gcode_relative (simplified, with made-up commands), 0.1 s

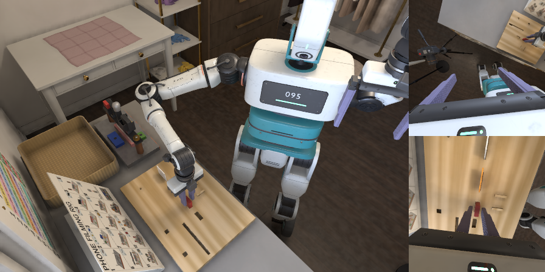R 410 -286 61, 0 0 -100, -86 51 0, 27. L 325 183 536, 0 0 -100, 0 -100 0, 128. Base. Camera 915 -40 1052, -63 -22 -75, -32 95 -1

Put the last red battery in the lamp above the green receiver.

T1 G91 G1 X0.2 Y-0.3 Z0.2 A0.0 B0.0 C0.0 S10.1
